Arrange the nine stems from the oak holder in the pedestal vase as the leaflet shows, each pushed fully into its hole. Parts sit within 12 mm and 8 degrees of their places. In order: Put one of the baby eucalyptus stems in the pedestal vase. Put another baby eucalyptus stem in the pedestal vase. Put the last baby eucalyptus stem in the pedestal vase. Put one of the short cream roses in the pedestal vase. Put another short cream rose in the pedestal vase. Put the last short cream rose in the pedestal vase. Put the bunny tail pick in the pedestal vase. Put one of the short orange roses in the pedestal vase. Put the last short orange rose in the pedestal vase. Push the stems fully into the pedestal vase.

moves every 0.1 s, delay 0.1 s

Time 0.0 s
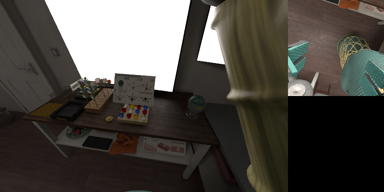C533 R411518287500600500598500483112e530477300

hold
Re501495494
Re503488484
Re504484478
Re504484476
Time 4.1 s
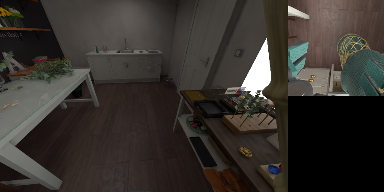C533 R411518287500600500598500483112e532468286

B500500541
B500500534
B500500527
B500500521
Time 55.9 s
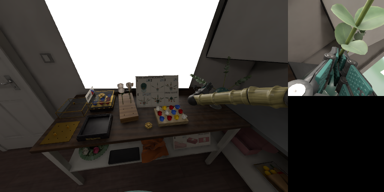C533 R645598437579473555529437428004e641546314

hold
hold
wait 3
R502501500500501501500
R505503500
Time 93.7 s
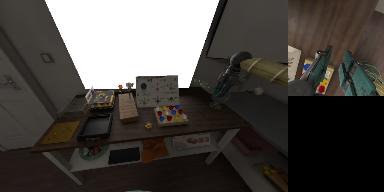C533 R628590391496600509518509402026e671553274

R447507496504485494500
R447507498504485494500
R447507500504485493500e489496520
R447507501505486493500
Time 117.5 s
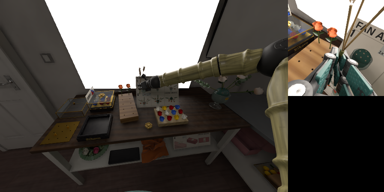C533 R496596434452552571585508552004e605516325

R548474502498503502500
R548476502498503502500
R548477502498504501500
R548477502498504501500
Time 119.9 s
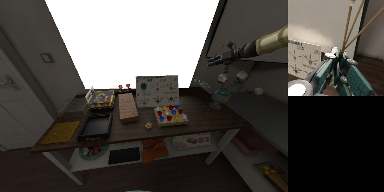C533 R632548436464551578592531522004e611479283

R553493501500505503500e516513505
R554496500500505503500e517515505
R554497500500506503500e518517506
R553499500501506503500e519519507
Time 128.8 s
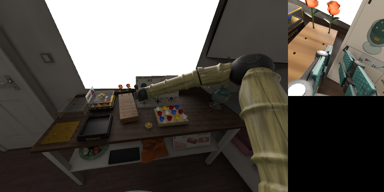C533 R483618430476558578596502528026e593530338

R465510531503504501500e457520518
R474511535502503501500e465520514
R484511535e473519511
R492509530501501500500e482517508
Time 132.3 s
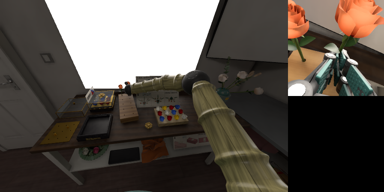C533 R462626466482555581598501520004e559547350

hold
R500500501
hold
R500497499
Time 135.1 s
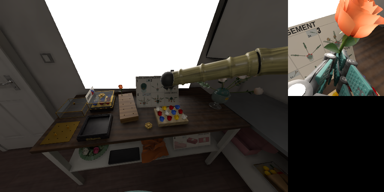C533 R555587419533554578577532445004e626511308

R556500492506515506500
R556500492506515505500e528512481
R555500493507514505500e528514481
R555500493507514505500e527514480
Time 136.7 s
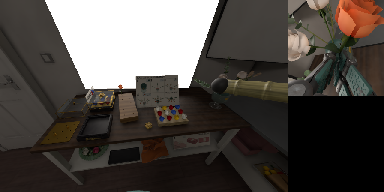C533 R652588404571542556510573433004e667535269

R548508499505506501500e510515488
R541510504504505501500
R529510508503503500500
R517509510
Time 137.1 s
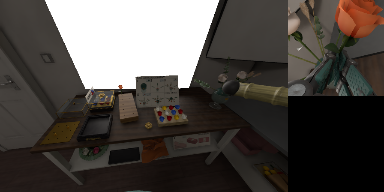C533 R674592403575541552501578437004e671542263

R507505507
hold
hold
hold
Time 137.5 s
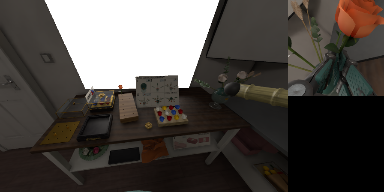C533 R679595406576539552501579438004e671543265

hold
R499499500
R498498500
R497498500
hold
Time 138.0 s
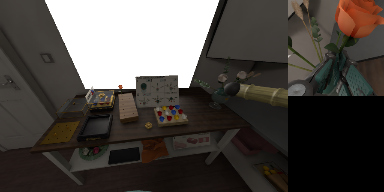C533 R679595406576539552501579438004e671543265

hold
hold
R500501503
R500502506500501499500
R499504507
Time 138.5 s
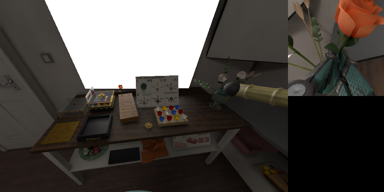C533 R679595406576539552501579438004e671543266

R498504507
R498504506
R498504506
R498506508
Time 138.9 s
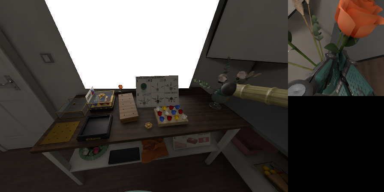C533 R679597409577539551501579438004e670543270

R498507510
R498508511
R498508511
R498507509
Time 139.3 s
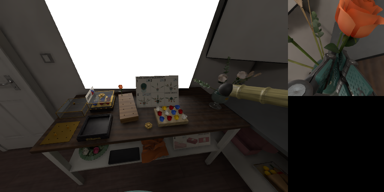C533 R678601414577539551501579438004e668543274

R498505508
R498503505
R498502503
R499501502
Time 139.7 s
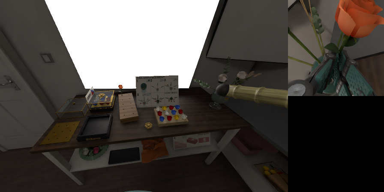C533 R678603417577539551501579438004e666543278

hold
hold
R499501502500500500520
hold
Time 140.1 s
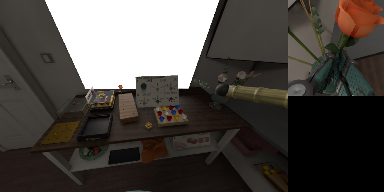C533 R678603417577539551501579438004e666543279

hold
R500499499
hold
hold
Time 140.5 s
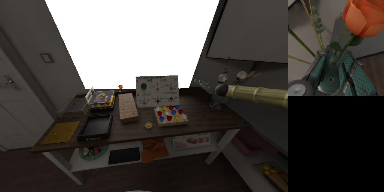C533 R678604418577539551501579438026e666543279

hold
hold
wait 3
R492495494
R483491488
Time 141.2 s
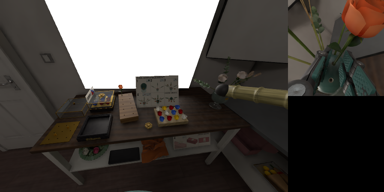C533 R677604417577539551501579438026e666543279

R473487483499499500500e504497489
R465485481498498501500e503494489
R458487483497496501500e500490492
R451489486495492501500e498488495
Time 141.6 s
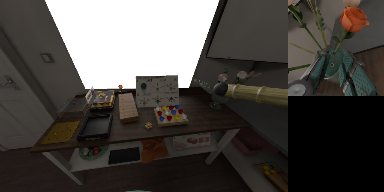C533 R664598410575540552502578437026e667541275

R447493491493489501500e496488499
R446494495492488501500e494487503
R445496498491487500500e492487506
R445496500491485499500e491487508
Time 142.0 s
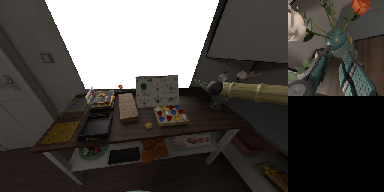C533 R642595407565547559512571431026e665536274

R444496501492484499500e490487509
R445497502492484499500e488486511
R445497503492484498500e487486512
R444496504492483498500e486486513
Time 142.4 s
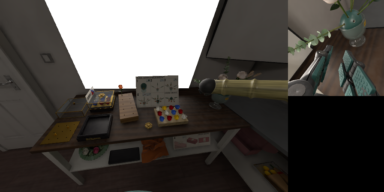C533 R618594408552553567531562427026e661530278

R444497504492483497500e484486515
R445498504493483497500
R445498505493483497500
R445498506493483497500
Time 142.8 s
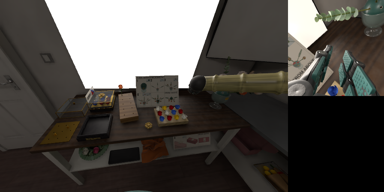C533 R594592410537559572551552431026e654523285

R445498506494482496500e480489519
R445499506494482496500e480491519
R446500507494483496500e478491520
R446500508495483496500
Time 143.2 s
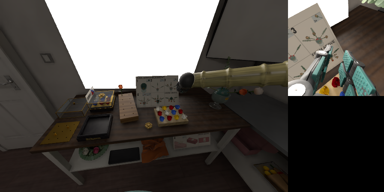C533 R570592413522564573571542443026e644517294

R446500508495482495500
R446500509495482495500
R446501509496482496500e473496522
R446503510496482495500e474499523
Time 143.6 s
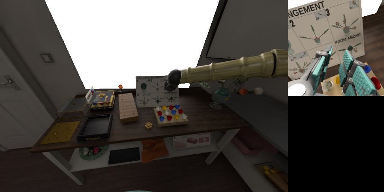C533 R546592417507569572586532461026e632513303

R448504511496482495500
R447505511497483495500
R447506512497483495500
R448507513497482495500e469506524
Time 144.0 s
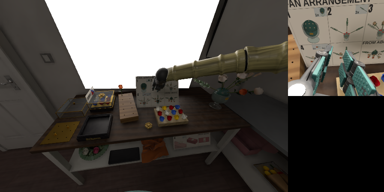C533 R523594422495573568596522483026e619512314

R449508514497482495500e470510524
R450509515498483495500e468511525
R450510516498483495500e466513525
R450512516499483495500e466517525
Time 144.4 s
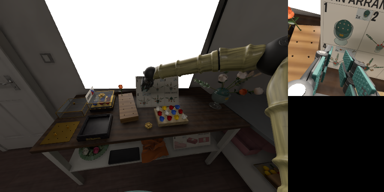C533 R500598429484577562599514508026e604515325

R452515518499484495500
R453516519499484495500
R453517520499484495500
R454519521500485495500
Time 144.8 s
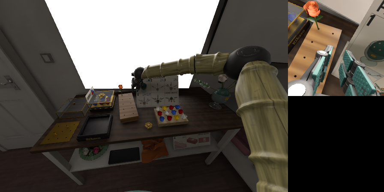C533 R479605437476580554594506533026e588523336

R457521523500486496500
R459523524500486496500
R464523523501488497500
R469521521501491498500
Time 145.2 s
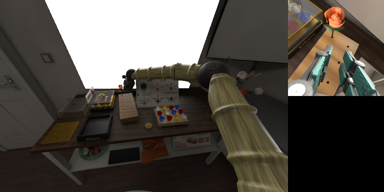C533 R460614447470583547585501552026e571538346

R478517517501494498500
R485512513501497499500
R493506507
hold
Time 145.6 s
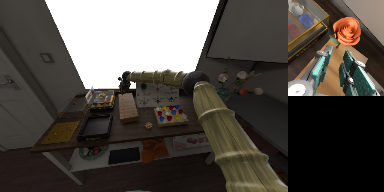C533 R451621454468584545581499559026e559549351

R501500500501500500500
hold
hold
hold
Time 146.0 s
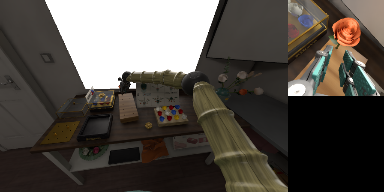C533 R451621454468583546581498559026e559550351

R501500500
hold
hold
R500500500
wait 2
R497509505
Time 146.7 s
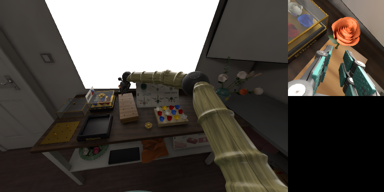C533 R451621454468583546581498559026e559550351

R493519510
R490527514
R491526515
R492520511
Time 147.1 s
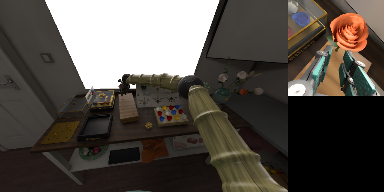C534 R449628458468583545581498559026e554556352

R495512507
R497505503
hold
hold
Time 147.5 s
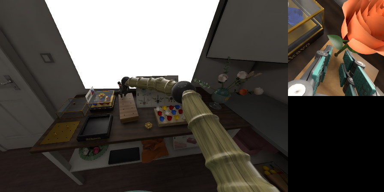C533 R446634462468583546581498559026e549563353

R500501500500500500474
hold
hold
hold
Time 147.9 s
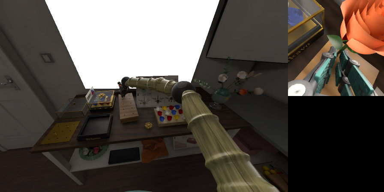C533 R446635462468583546581498559004e549563353

R500498500
R500489500
R500479499
R500471499
